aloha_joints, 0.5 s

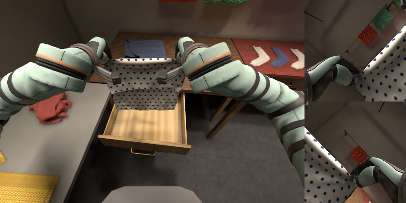R joints 72 40 -41 132 68 -138 119, 511 -79 1088, 53 0 -85, 85 0 53, 0, tips 14 40 102, 18 47 105, 5 45 104. L joints 67 52 -36 136 67 -126 112, 509 145 1087, 53 0 -85, -85 0 -53, 0, tips 15 -37 103, 19 -46 105, 7 -43 104. Torso joints 212. Base. Head 0 43. Camera 158 7 1327, 61 -1 -79, 0 -100 1
[1.172, 0.910, -0.628, 2.378, 1.168, -2.205, 1.959, 0.00, 0.015, -0.037, 0.103, 0.019, -0.046, 0.105, 0.007, -0.043, 0.104, 1.254, 0.702, -0.709, 2.296, 1.180, -2.403, 2.075, 0.00, 0.014, 0.040, 0.102, 0.018, 0.047, 0.105, 0.005, 0.045, 0.104, 0.212, 0.000, 0.000, 0.000, -0.001, 0.752]

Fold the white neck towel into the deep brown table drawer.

[1.167, 0.917, -0.622, 2.384, 1.168, -2.202, 1.959, 0.00, 0.018, -0.066, 0.085, 0.016, -0.024, 0.093, 0.004, -0.034, 0.099, 1.258, 0.695, -0.712, 2.295, 1.185, -2.413, 2.082, 0.00, 0.018, 0.066, 0.085, 0.016, 0.024, 0.093, 0.004, 0.036, 0.099, 0.212, -0.001, 0.003, 0.002, 0.000, 0.752]
